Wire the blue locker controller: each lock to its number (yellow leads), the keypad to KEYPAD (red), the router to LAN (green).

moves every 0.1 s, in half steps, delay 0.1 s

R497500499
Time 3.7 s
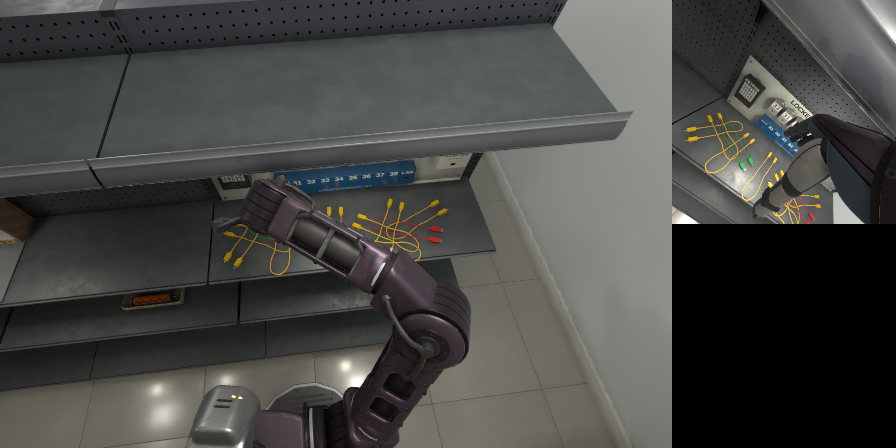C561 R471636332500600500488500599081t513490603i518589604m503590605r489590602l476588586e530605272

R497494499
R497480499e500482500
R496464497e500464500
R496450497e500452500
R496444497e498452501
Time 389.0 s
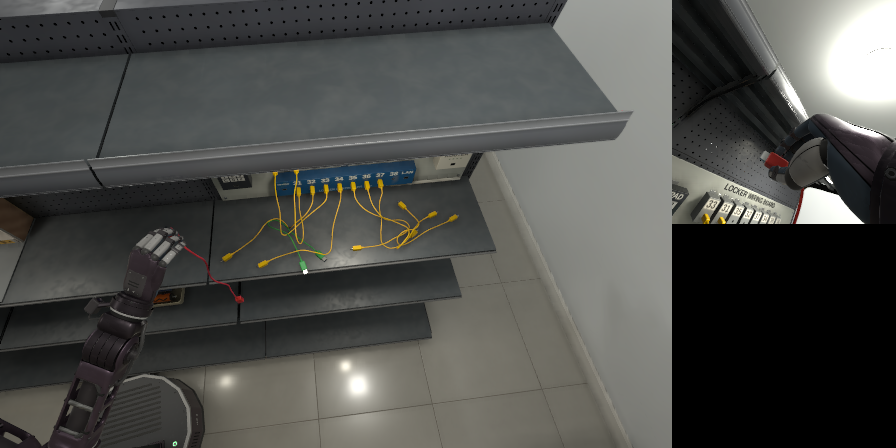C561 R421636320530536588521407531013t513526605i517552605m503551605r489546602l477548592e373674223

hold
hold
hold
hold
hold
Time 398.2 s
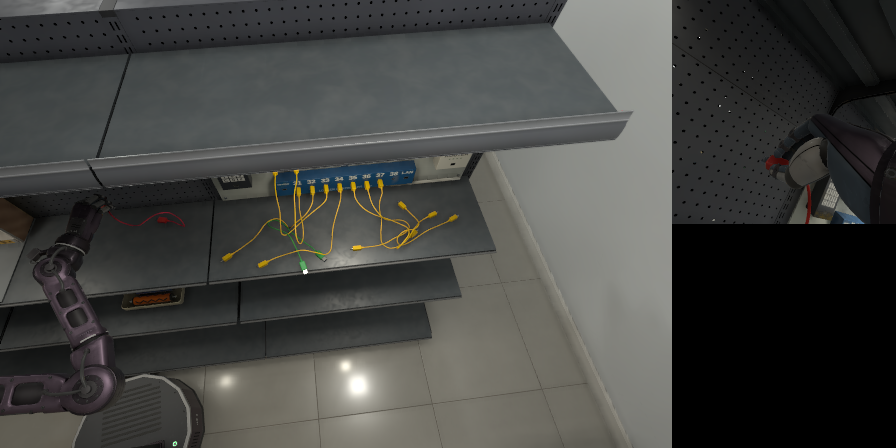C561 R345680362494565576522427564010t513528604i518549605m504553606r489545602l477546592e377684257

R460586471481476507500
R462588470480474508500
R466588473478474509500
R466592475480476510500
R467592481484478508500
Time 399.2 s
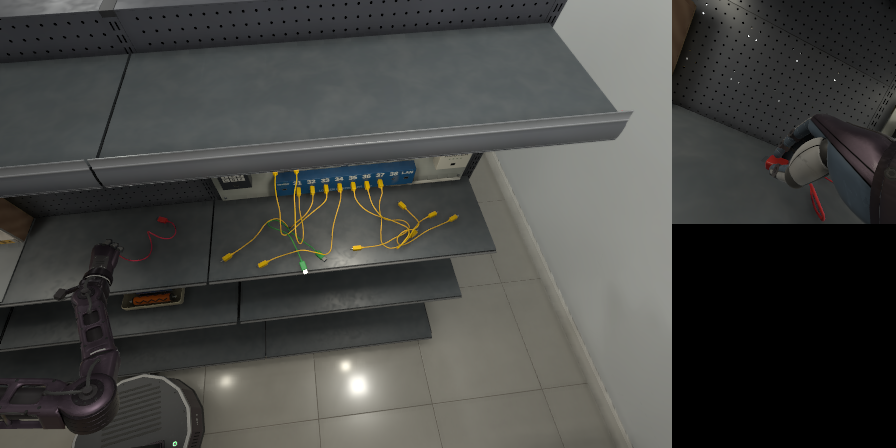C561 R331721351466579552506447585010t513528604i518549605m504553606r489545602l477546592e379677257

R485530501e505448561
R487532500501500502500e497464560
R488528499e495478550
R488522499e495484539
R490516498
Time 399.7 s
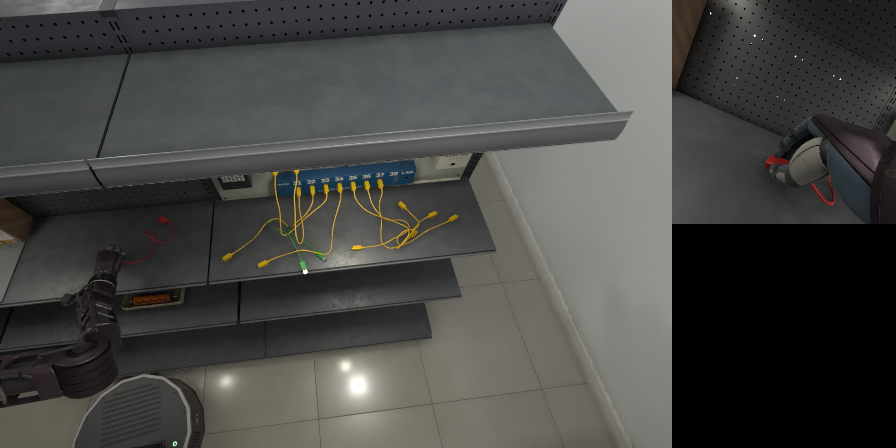C561 R328729351466579551505447585010t513528604i518549605m504553606r489545602l477546592e379668270

R491512500t499508497m500491496
R493508499t499503499m500496498
Rt499499500m501500500
Rt499496501i500502500m501502500r500503500l500503500
Rt499494501i500504500m501504500r500505500l500505500
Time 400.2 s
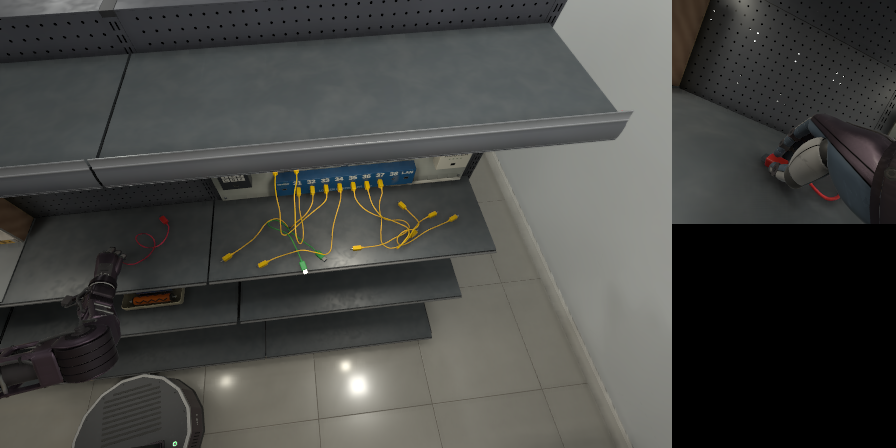C561 R327731351466578552506447584010t515529604i518550605m503554606r489545602l477546592e379667274

Rt498490500i500509500m500507499r500511500l499514500
Ri500509500l500513500
Rt498490500i500506500m499503499r500509500
Rt498491501m499500500r500506500
Rt498491501m500499500
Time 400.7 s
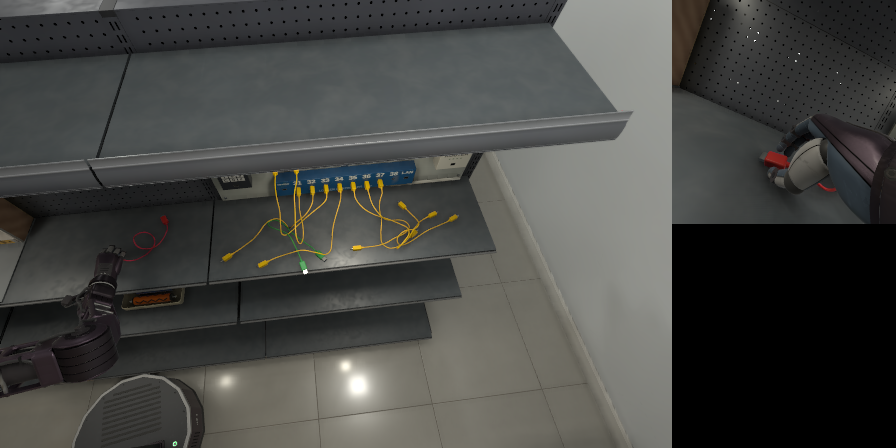C561 R327731351466579551505447585025t514523603i518560605m504561606r489558602l476561592e378667274

Rt498490501m500499500
hold
Rt497489502
hold
Rt497489502
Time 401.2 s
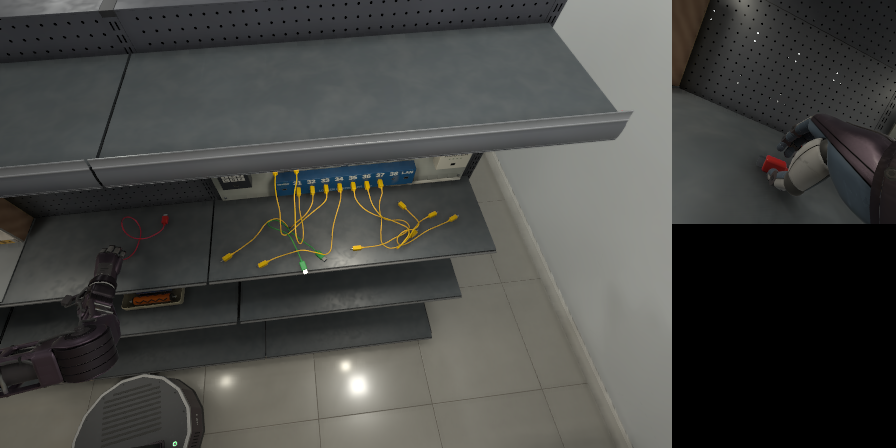C561 R327731351466578552505447585026t513522603i518560605m503560606r489560603l476561592e379667274

Rt497488501
hold
R503498501497500499500t497487501
R507490501496500500500
R513482502488500499500t497487501e508496471
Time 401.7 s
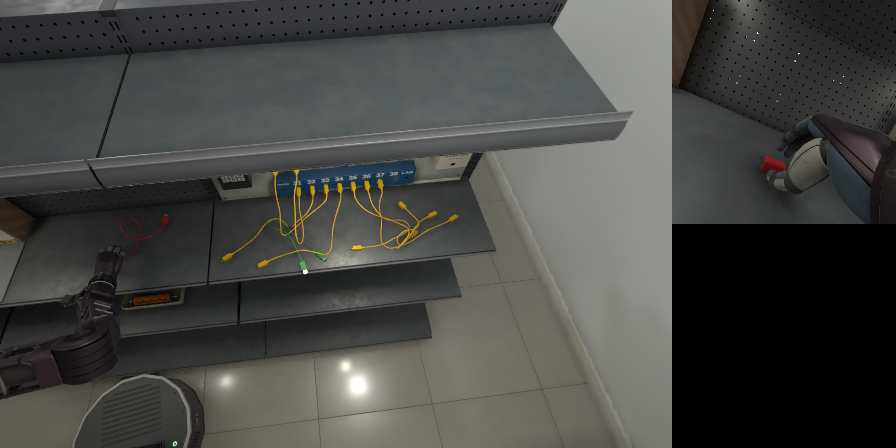C561 R327730351466579551505448585029t513519604i518560605m503560606r489560603l476561592e379667273

R516476505479502499500e508488471
R516472505470502498500t499500500e506476481
R513472507463500499500t501508500
R508476507462500500500t502510499
R506482508460500501500
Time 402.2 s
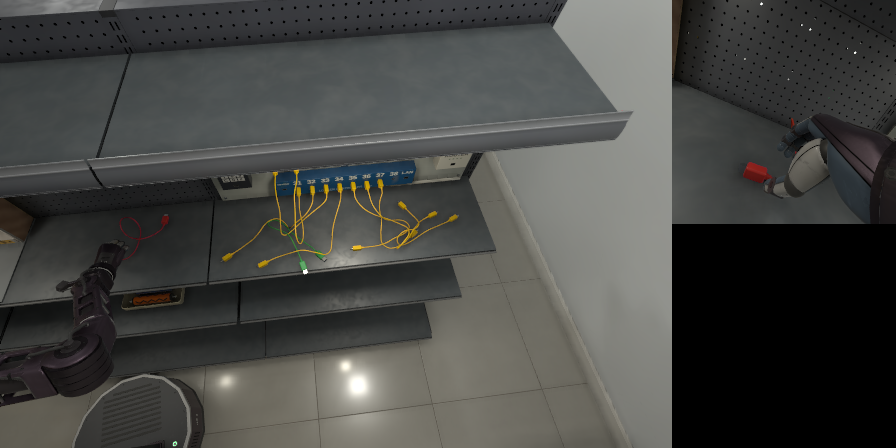C561 R332725352467589531506469595034t511513605i518560605m503560606r489560603l476562592e380663268

R504486507460502501500
R501490506462502500500
R497492504468500499500
R496496502475498500500
R496498500484498499500
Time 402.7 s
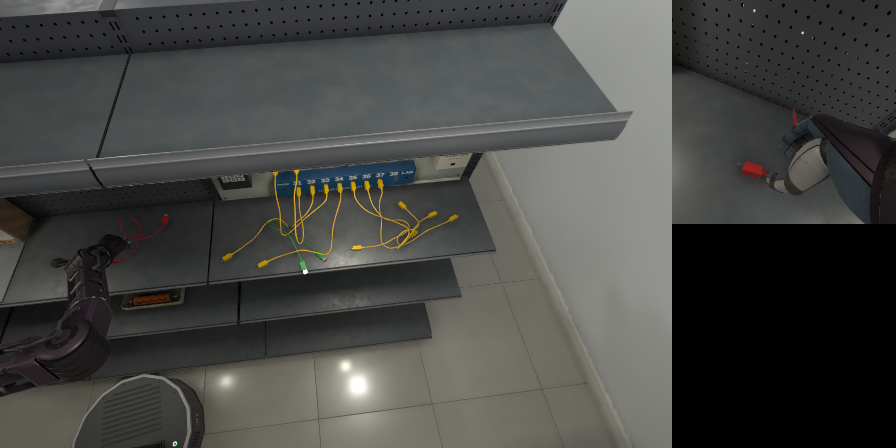C561 R333722352467594501506501600029t512519604i518560605m503560606r489560603l476562592e379658274

R496498500491500500500
hold
hold
hold
R504496500506502503500t500499500m500501500r500501500l500501500
R512494501516502510500
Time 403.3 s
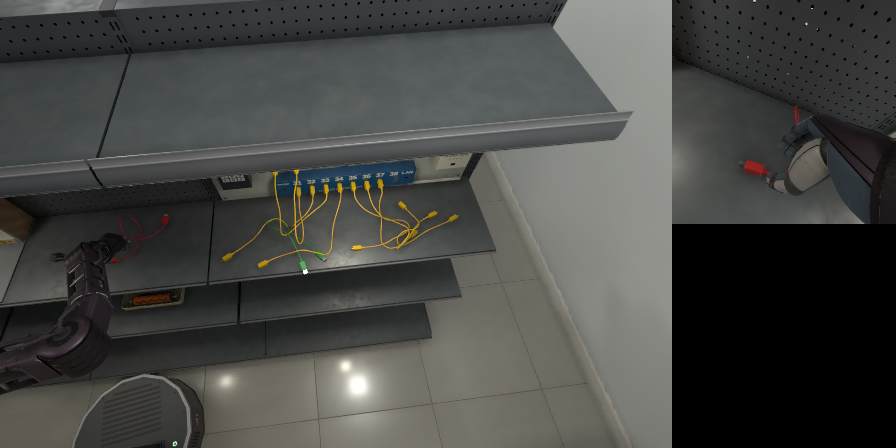C561 R332722352467594497506505600029t512519604i518560605m503560606r489560603l476562592e378659275

R526498502530506518500
R536502504540508529500
R538504503536510531500
R531504504528508528500
R528504506522508525500
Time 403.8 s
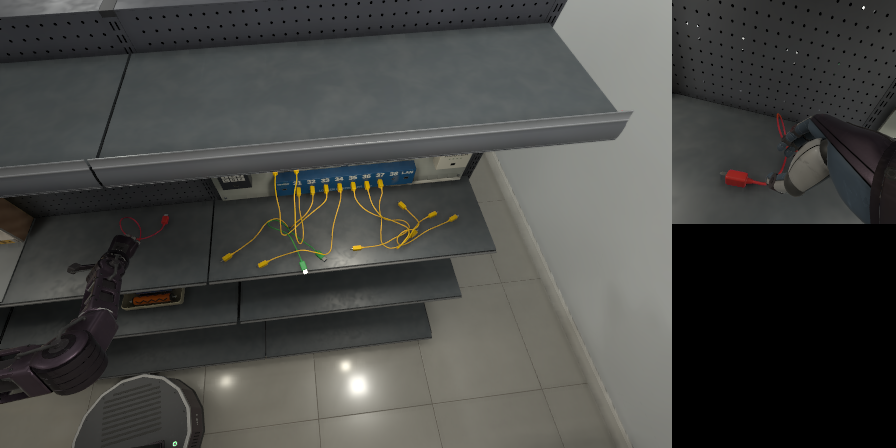C561 R340721354450583523514481597030t512518604i518560605m503561606r489561603l476562592e380660265

R533506508519514528500
R548506514514524536500
R559504519507534539500
R565500520492542533500
R558494521481548524500
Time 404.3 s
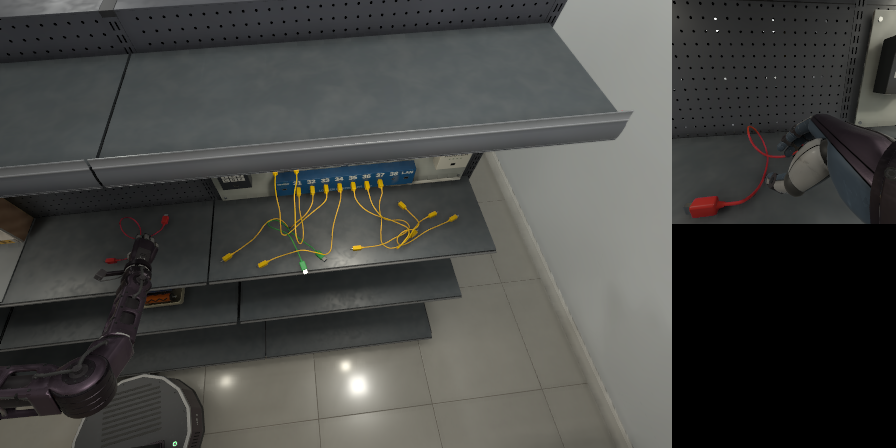C561 R350722358436565542535476590030t512518604i518560605m503561606r489561603l476562592e380672259

R552488522472550515500
R547484521468552508500e498508505
R544482520465550502500e501490520
R541480519466550500500e503466541
R541480522466552495500e503448557
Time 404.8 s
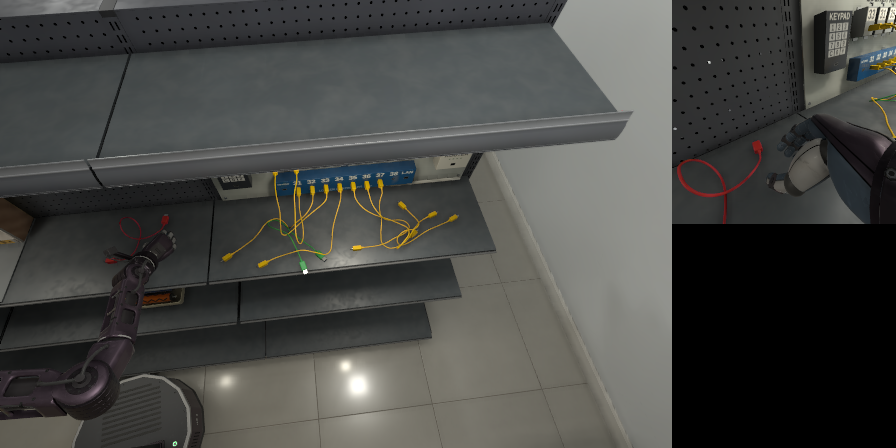C561 R364719363448568552572501570030t512518604i518560605m503561606r489561603l476562592e379675259

R539480523467552492500e499444568
R537476524466550491500e491456574
R534474523465550489500
R537470524467550488500
R534472523468546487500
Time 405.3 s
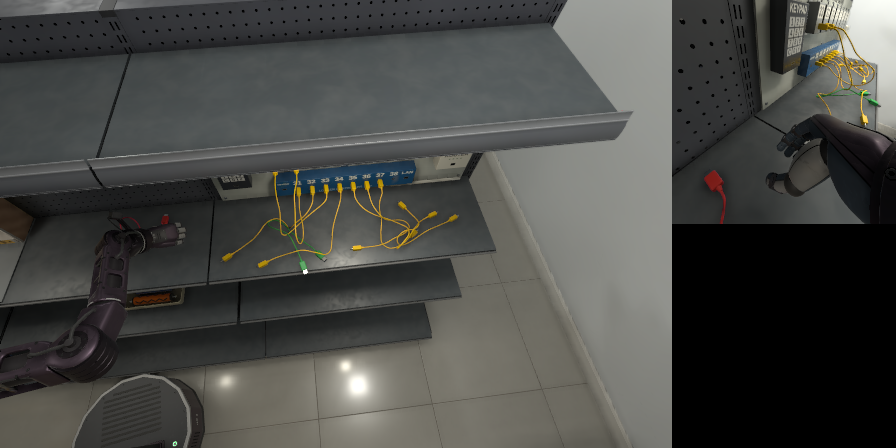C561 R376714368475585547595511530030t512518604i518560605m503561606r489561603l476562592e378664275

R529474521474538489500
R520476517481528490500
R514484509487518493500
R506490503
hold
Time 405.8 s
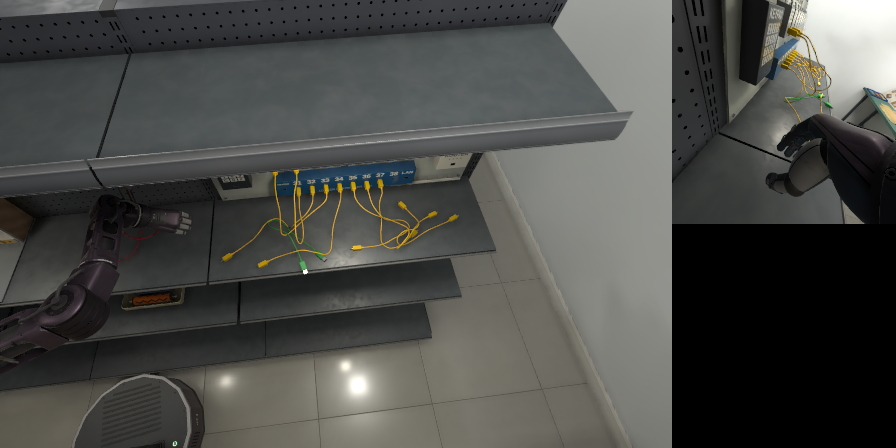C561 R384709373495594533600506498030t512518604i518560605m503561606r489561603l476562592e372657291

hold
hold
B500504500
B501516500
B501532500
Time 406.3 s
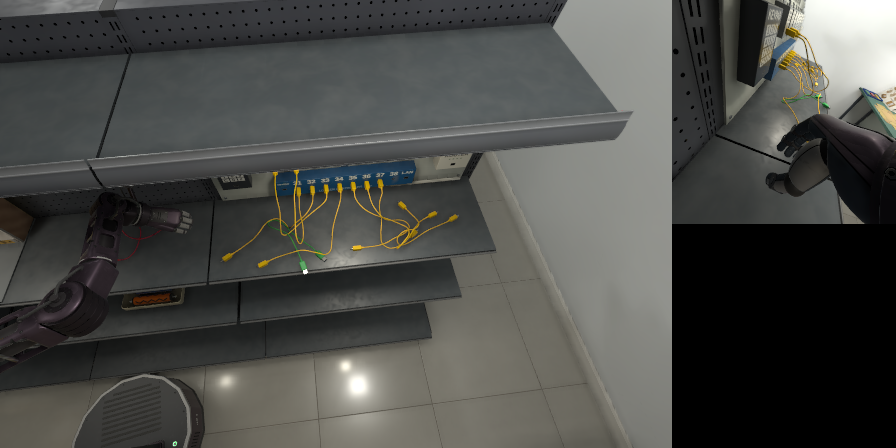C561 R384709373495594533600506497030t512518604i518560605m503561606r489561603l476562592e369657291

B502544500
B502549500
B502545500
B501533500
B500516500
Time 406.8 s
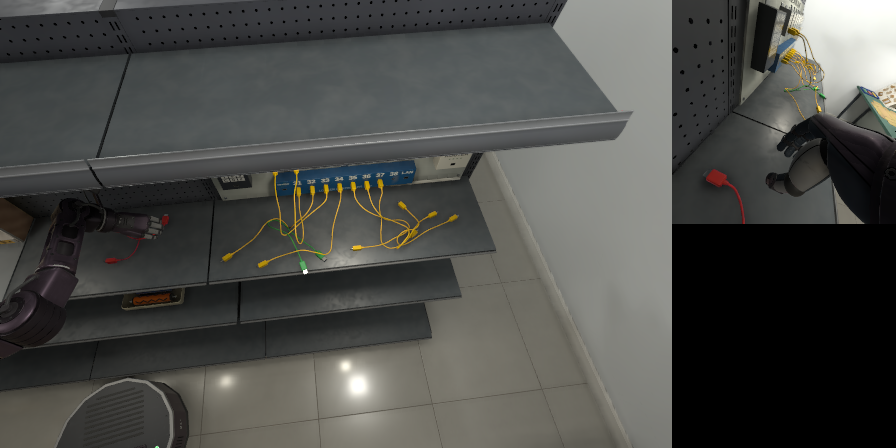C561 R361707368496594533600505498030t512518604i518560605m503561606r489561603l476562592e351657287

hold
hold
hold
hold
hold
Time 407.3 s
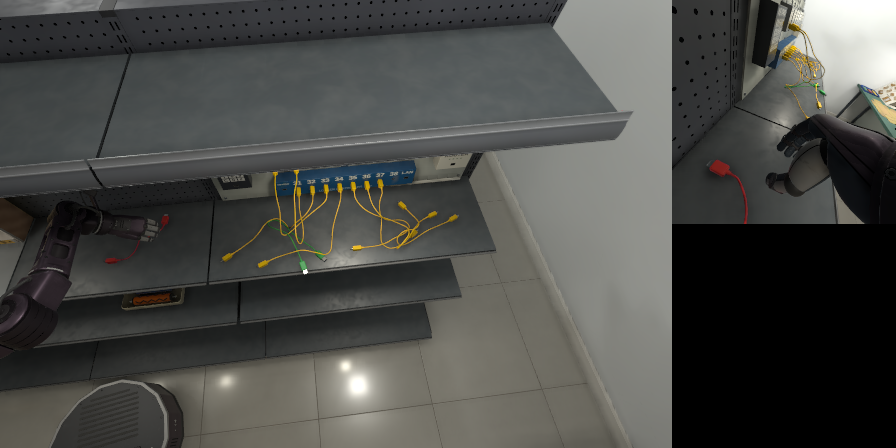C561 R361709367495594533600506497030t512518604i518560605m503561606r489561603l476562592e347657286

hold
hold
hold
R497506506503500505500e499514503
R493514517506500511500
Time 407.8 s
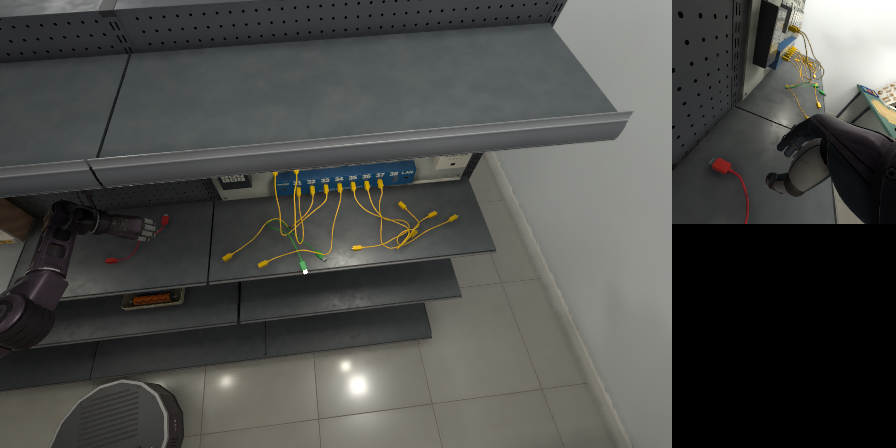C561 R360709367495594533600506498030t512518604i518560605m503561606r489561603l476562592e347658286

R492530536505500513500
R491540552504500512500
R489546553500500500500
R489540544497500490500
R492528531495500487500
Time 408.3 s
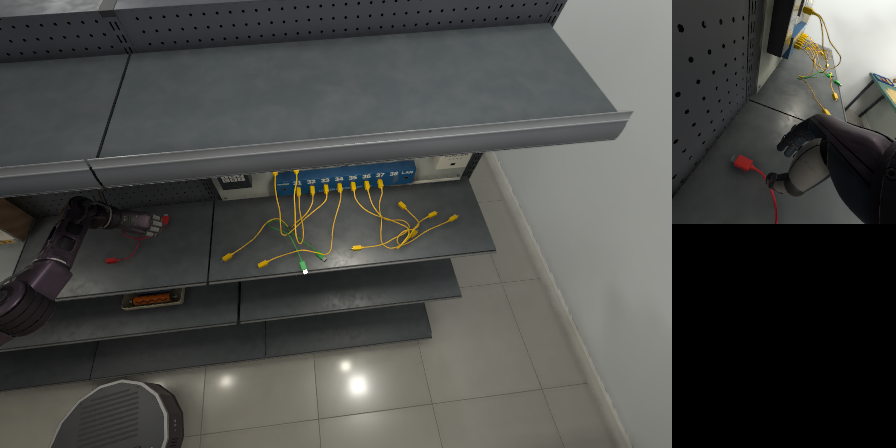C561 R358718378489593535599512498030t512518604i518560605m503561606r489561603l476562592e340659297

R494518519496500488500
R496510509
R498506501
R499504498
R499502498
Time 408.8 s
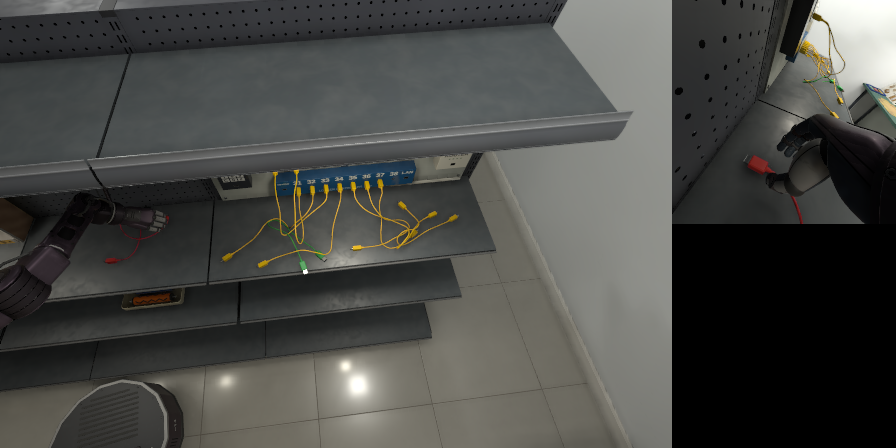C561 R357722382495594533600506498030t512518604i518560605m503561606r489561603l476562592e336660302

hold
hold
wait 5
R500498496
hold
hold
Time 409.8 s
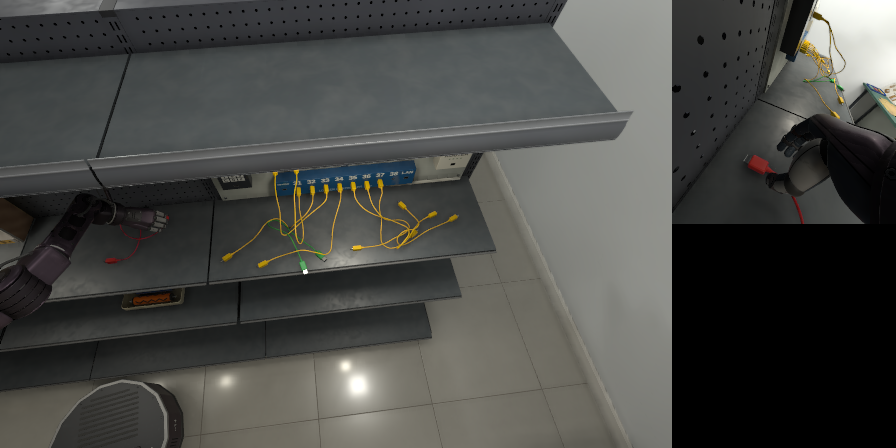C561 R357722382495594533600506498030t512518604i518560605m503561606r489561603l476562592e336661302

hold
R498508505499498498500
R499518512
R498524514499496498500
R500526513
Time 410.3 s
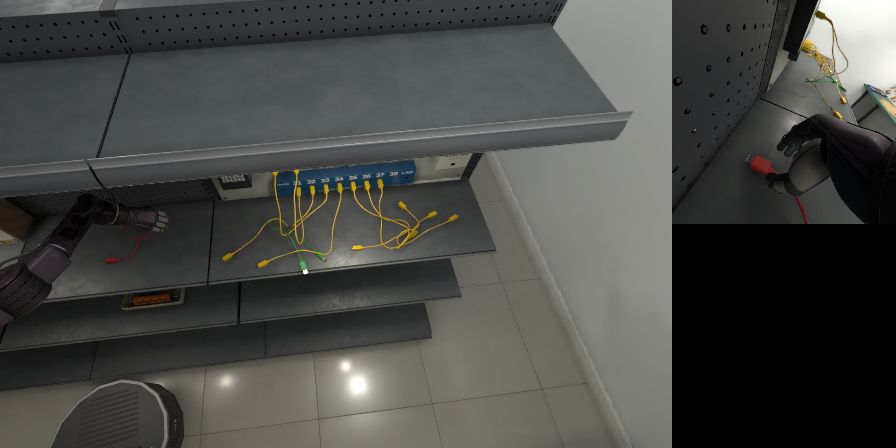C561 R357725384496595532600505499030t512518604i518560605m503561606r489561603l476562592e333662304

R500524513502496499500
R500520509
R498516505
R497512504
R496508502
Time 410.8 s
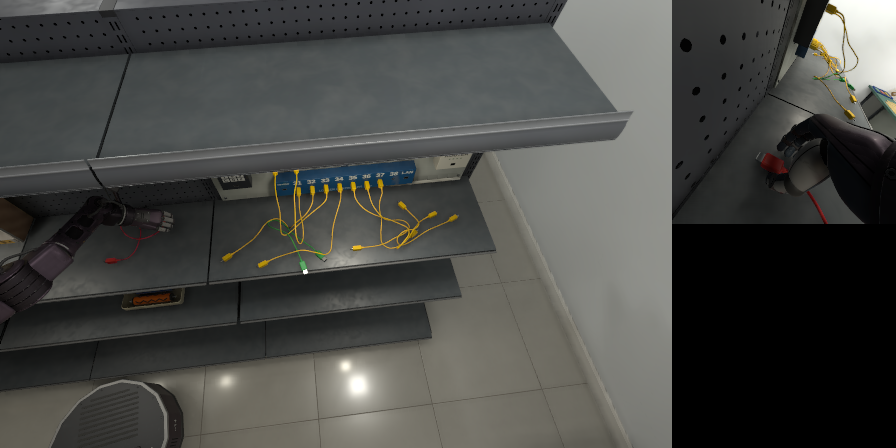C561 R358731386495594533600505501030t512518604i518560605m503561606r489561603l476562592e330666307

R497504499
R497504499
hold
hold
Rt500504500i500495500m500494500r500495500l500495500
hold
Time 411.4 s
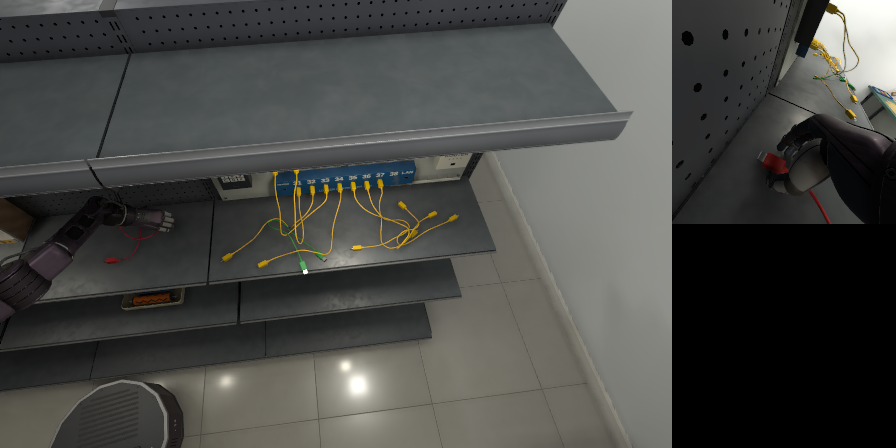C561 R358731386496594533600504501030t512518604i518560605m503561606r490561602l476562592e329666308

Rt500504500i500495500m500494499l501495500
Rt500504500i500495500m500494499r500496500l501494500
Rt500504500i500495500m500495500r500496500l500494500
Rt500504500i500495500m500496500r500496500l500494500
Rt500499500i500498500m500495500r500496501l500494500
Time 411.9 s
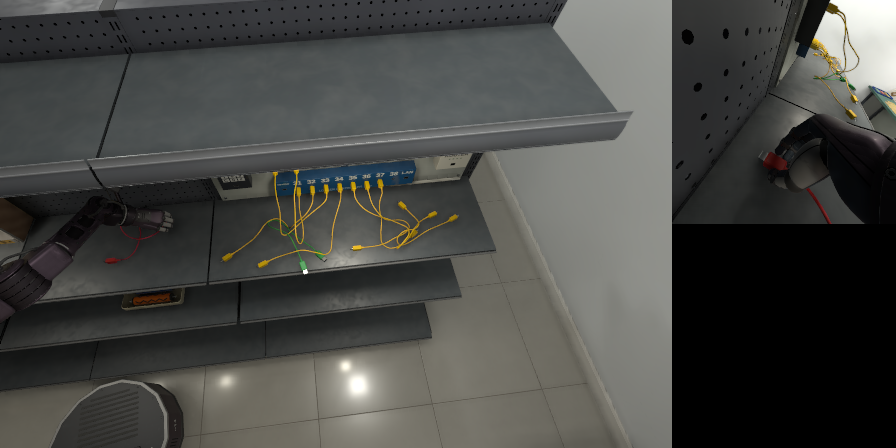C561 R358731387496594533600504501017t513523604i518553605m503552605r490555602l477554592e329666308

Rt500505499i499497499m500499499r499493501
Rt501513496i499494497m500498498
Rt502520494i499491497m500498498r499497501
Rt502518494m500496498r500501501
Ri500489497m500494498r500501501
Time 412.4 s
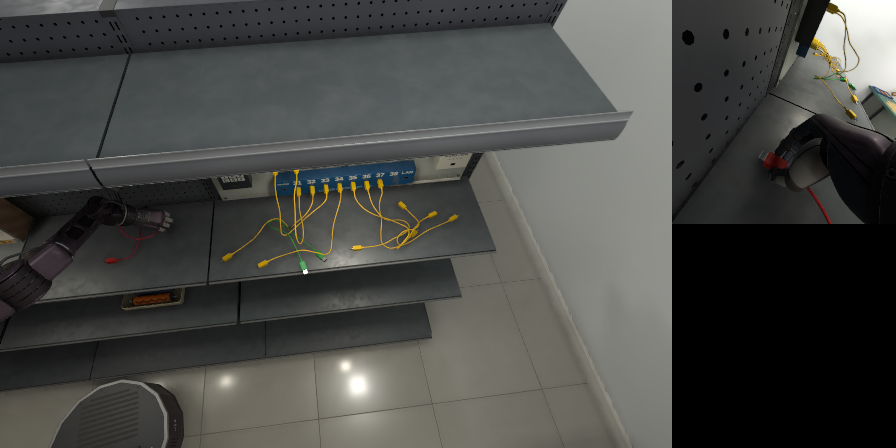C561 R358731387496594533600504501013t513526604i517552605m503552605r489547602l477548592e329666308

Ri500488496m501493498
Rt501515495
hold
hold
hold
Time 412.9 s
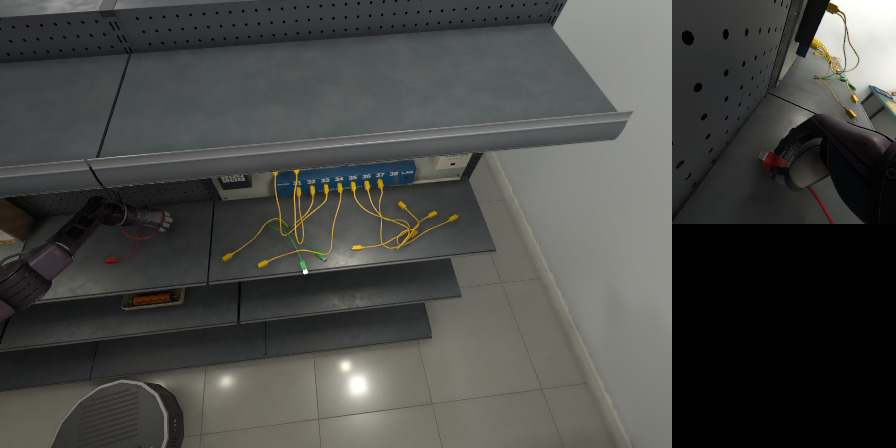C561 R358731387495594533600505501013t513526604i519551606m504552606r489547602l477548592e329666308

hold
R497498499t502518494i498488496m500492497
R496492497i498488495
R496482497
R497472495t501512497i500491497m500495498r500498499e508480494
R494462488500496500500
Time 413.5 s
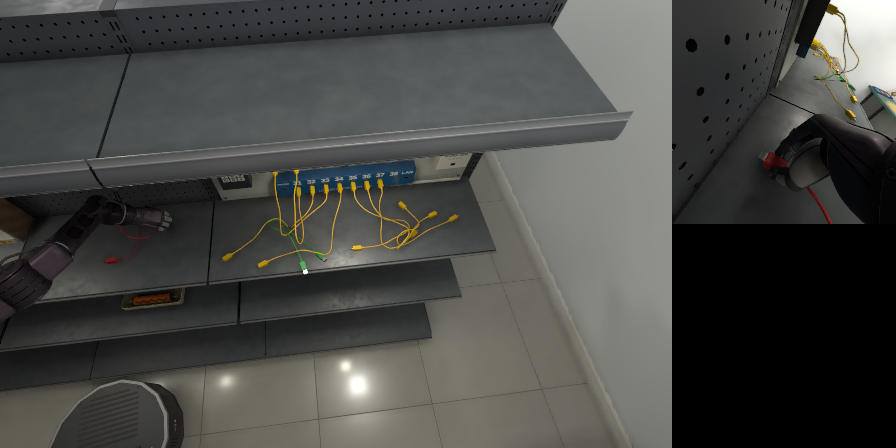C561 R358729387495594533600505501013t513526604i517551605m504551605r489548603l477548592e330664307

R487456475498490501500t501512496
R473456460498476501500t501513496
R460458449498462501500
R452460442500452500500t501515495
R447462442504450498500t501517494i499490496m500494497
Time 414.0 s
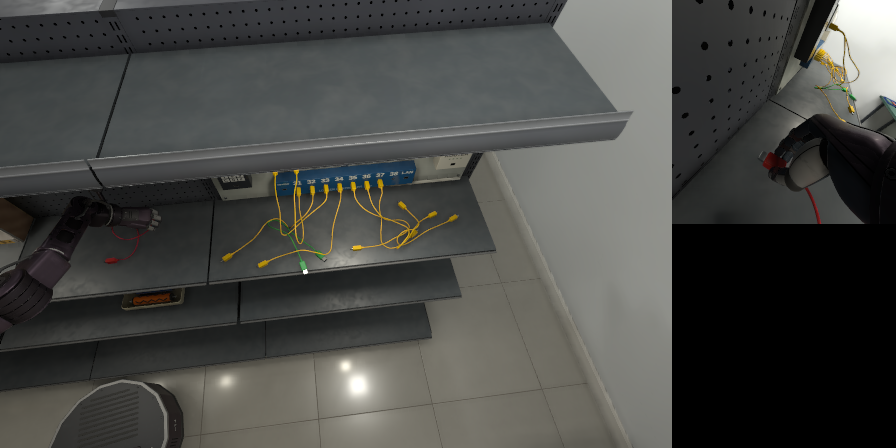C561 R352719379489595530598505520013t513525604i518551605m504551606r489546602l477548592e343659293

R445462443505448493500t502519493i499489496
R449464450506450490500
R459470460506460490500
R469476471504470491500t501517494i500488496m500493497
R479484482502480495500
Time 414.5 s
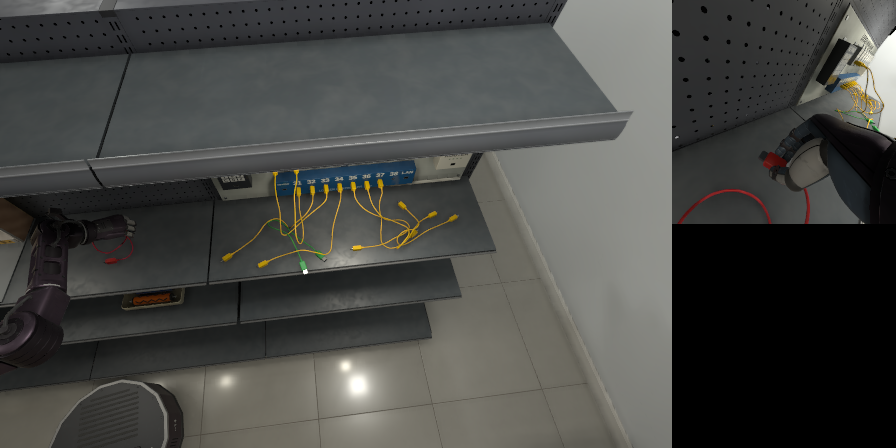C561 R340711366484594529583497556013t513526604i517552605m503551605r489546602l477548592e352663276

R488490490501490497500t501511497i500491497m500495498
R493494495502496499500
hold
hold
hold
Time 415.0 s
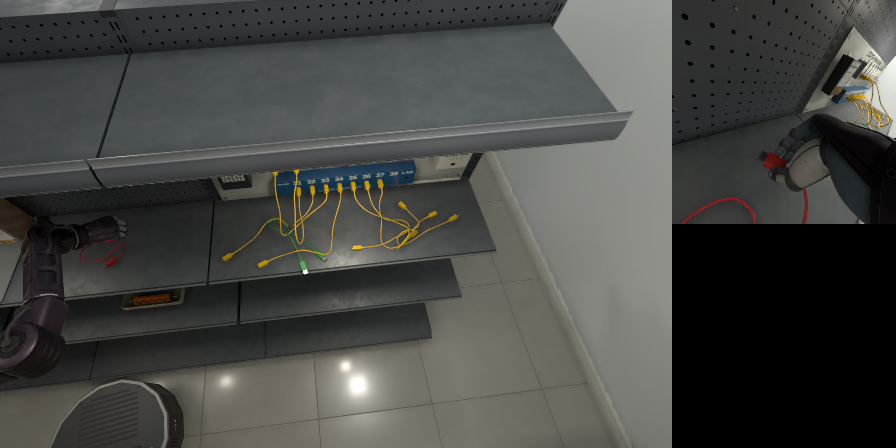C561 R338709364484594529578494562013t513525604i518551605m503551605r489546602l477548592e352663274

hold
hold
R498502501
hold
hold
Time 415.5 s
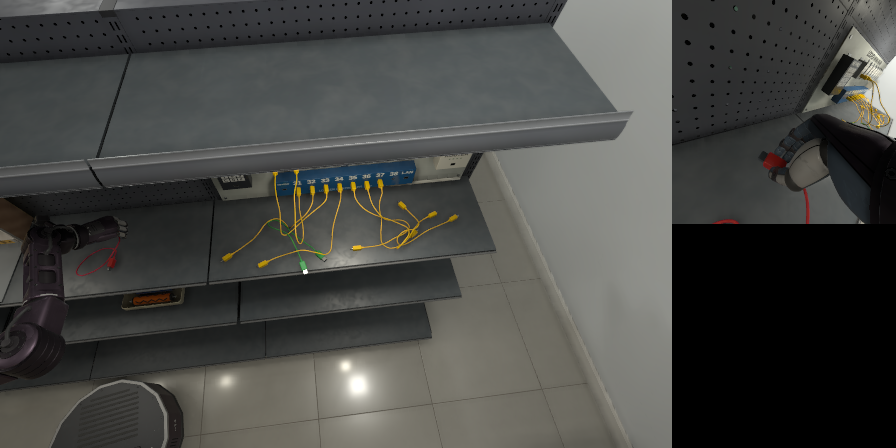C561 R338709365484594529578494562013t512525604i518551605m503551605r489546602l477548592e352663274

hold
hold
B499497500
B499490500
B498482500
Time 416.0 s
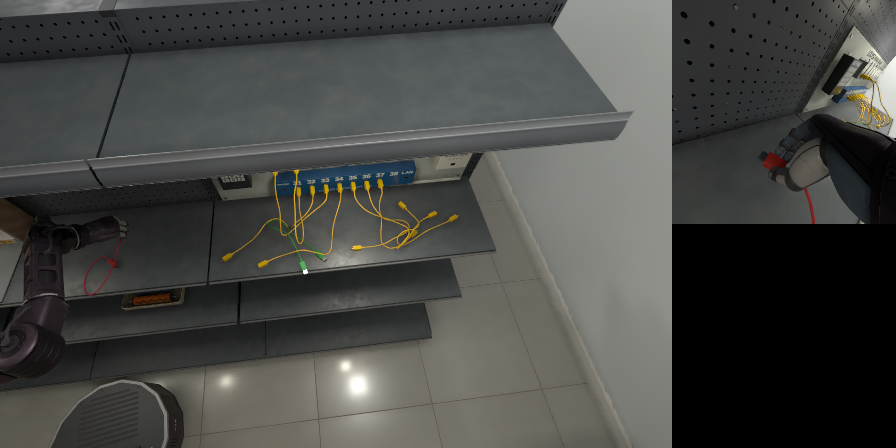C561 R338709365484594529578494562013t512525604i518551605m503551605r489546602l477548592e353663274

B496475500
B494468501
B494462501
B494457501
B493452500
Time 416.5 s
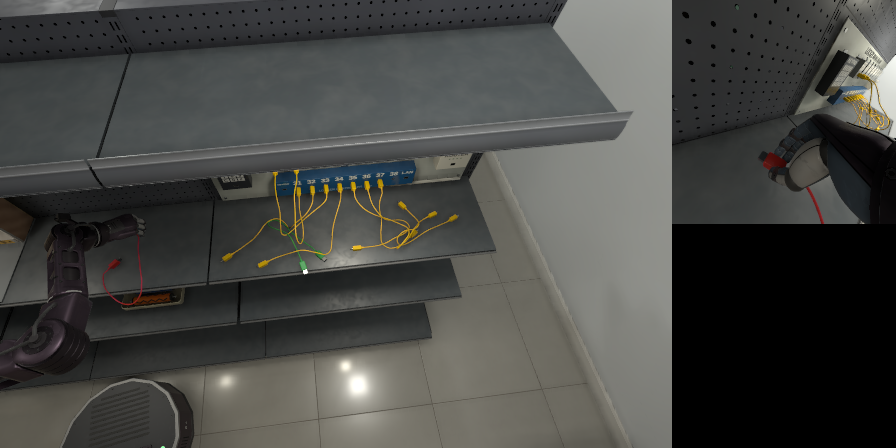C561 R353709366484594529578494562013t512525604i518551605m503551605r489546602l477548592e367663276

B492448500
B491446501
Rt500513496i500492498 B491444501
B491442501
B491442500
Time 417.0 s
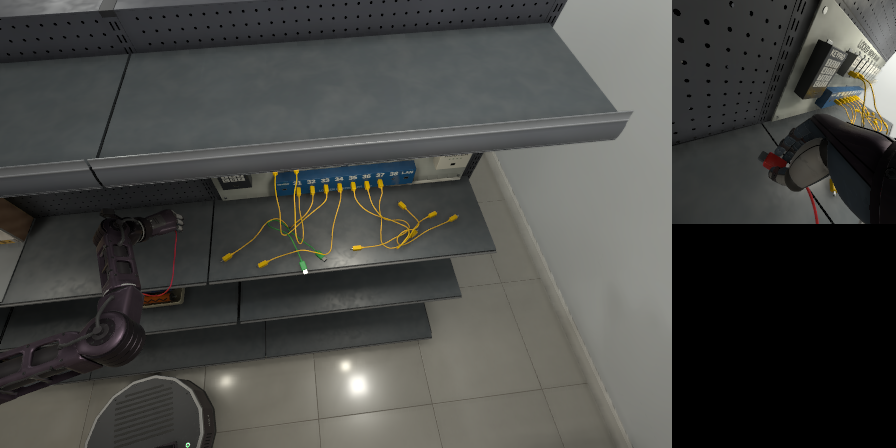C561 R383709370484594529578494562013t512525604i518551606m503551605r489546602l477548592e400663280

B491443501
B492445501
B492450501
R493496499499500498500 B492453500
B493458500
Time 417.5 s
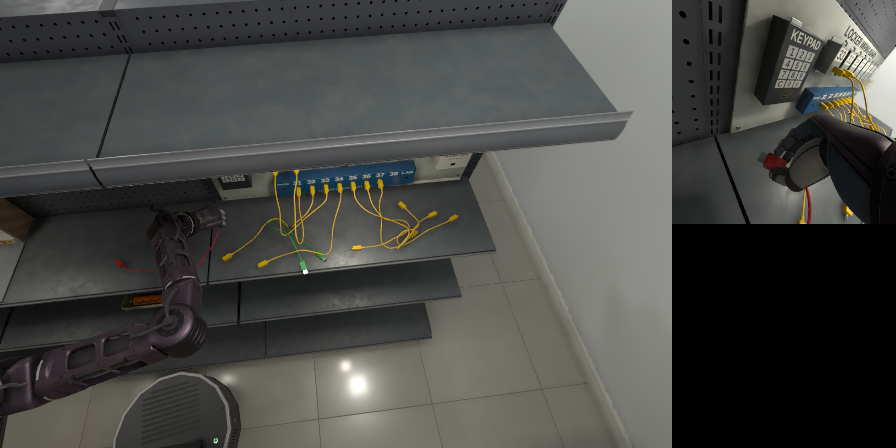C561 R412709374484594529578494562013t512525604i518551606m503551605r489546602l477548592e429663284

B495464500
B496470501
B496477501
B497484500
B499492500
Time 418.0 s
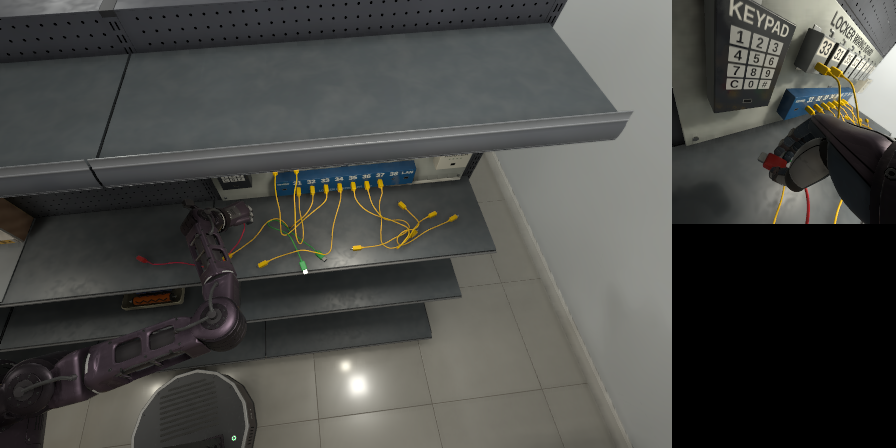C561 R428709377484595528578494563013t512525604i518551606m503551605r489546602l477548592e443663286

hold
Rt502512496i499492497
R496500500
hold
hold
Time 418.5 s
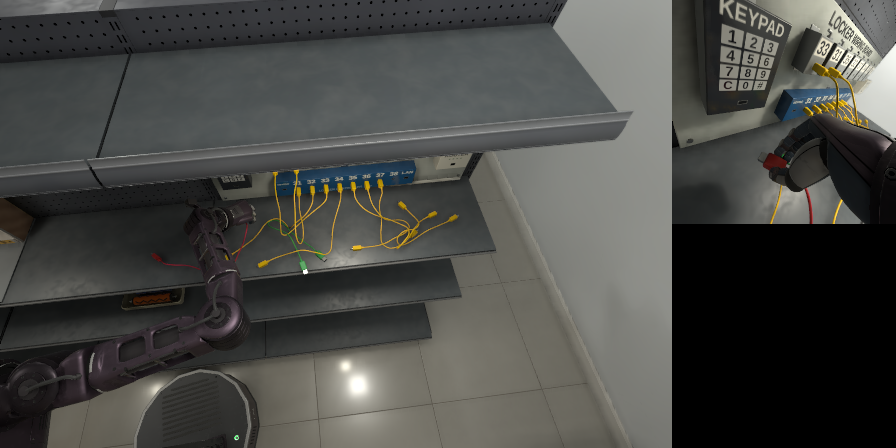C561 R428709377484595528578494563013t512525604i518551606m503551605r489546602l477548592e444663286

hold
hold
hold
R503500501500504500500
R512502501500510500500
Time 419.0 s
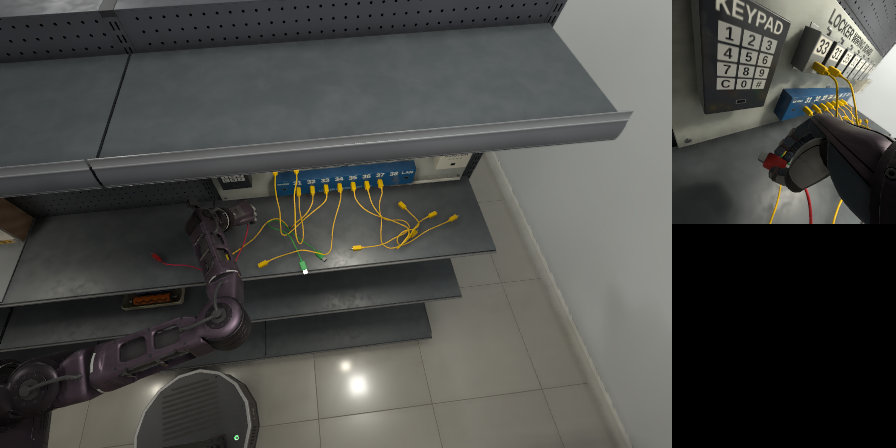C561 R429709377484595528578494562013t512525604i518551605m503551605r489546602l477548592e444663286

R522502504502516499500
R531502504502522499500
R542504507502528499500
R549506508502534499500
R555506510503536501500
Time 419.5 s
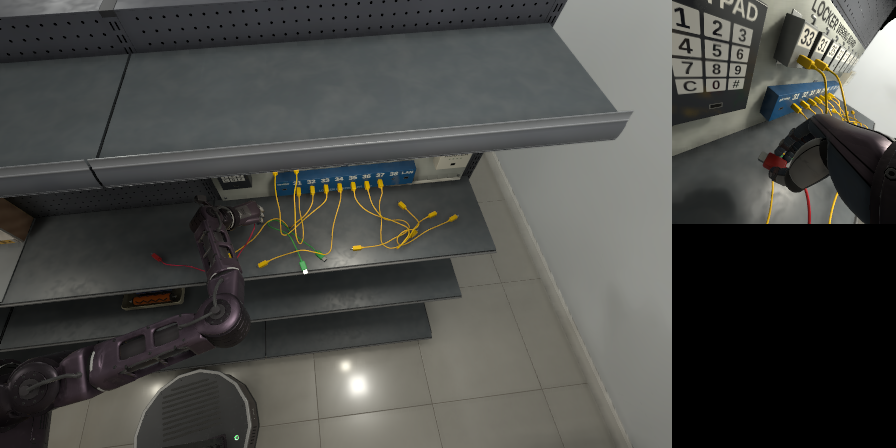C561 R437710378490594532588494547013t512525604i518551605m503551605r489546602l477548592e443662289

R557506511502534504500
R559506514501532506500
R561506513501528511500
R557504513502524512500t502515496i499491497r500498500l500498500
R550502510502520512500
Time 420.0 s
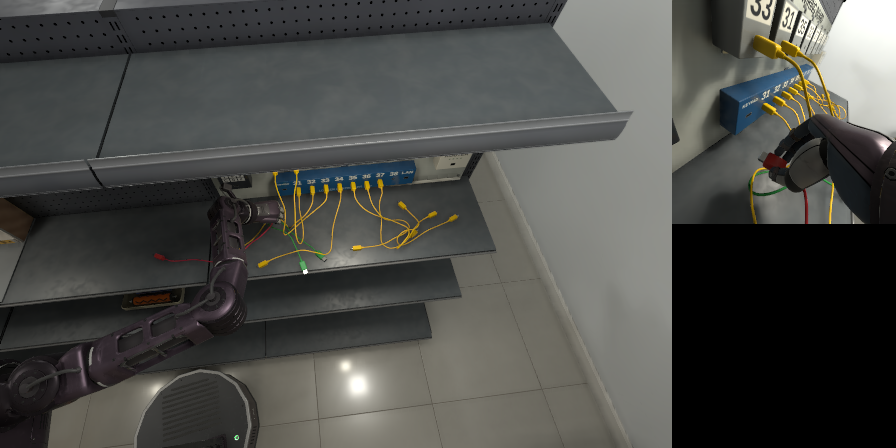C561 R451712381494594535597498523013t512525604i518551605m503551605r489546602l477548592e441661294

R538500507503516510500
R527500504501512506500
R513500502
hold
hold
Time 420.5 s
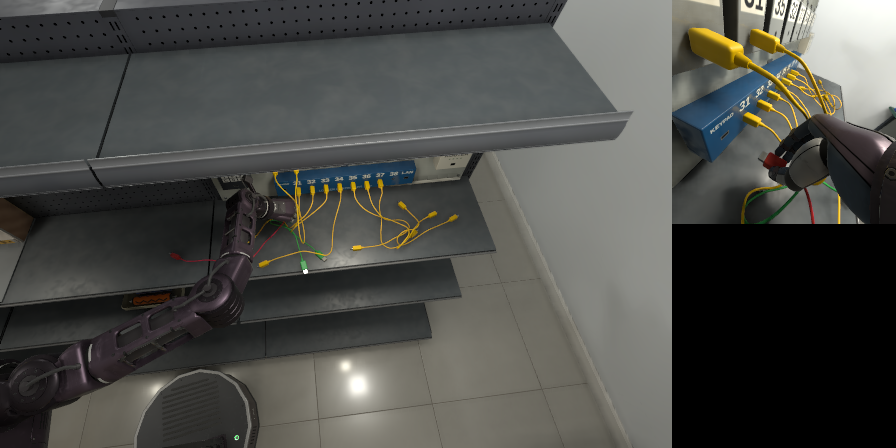C561 R460713384491593536599505511013t513525604i517551606m503551605r489544602l477546592e439661297

hold
hold
R497496515501496497500
R495494534500494496500
R492492545499494494500
R493494542500494496500e470488543
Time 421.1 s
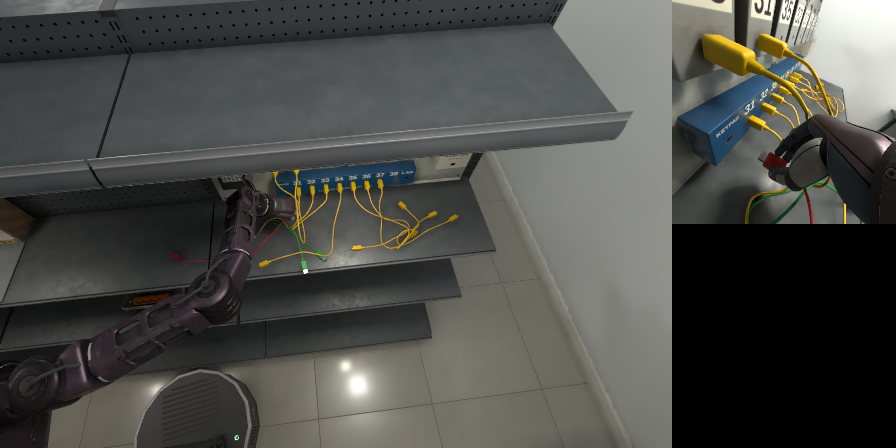C561 R460712388492593536599503514013t513525604i517551606m503551605r489544602l477546592e436660302

R493496535
R495494530
R496496518499500498500i500490497m501494498
R495498512
R495498507
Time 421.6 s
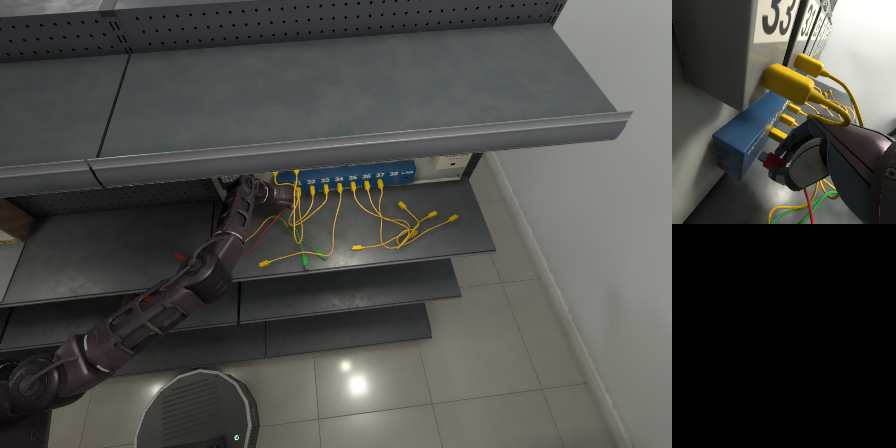C561 R459712396493593536599502516013t513525604i518551606m503551605r489544602l477546592e430659310

R496498505m500494498r500499500
R497498504
R496498502
R495498503
R495498503t501517495i499489497l500499500
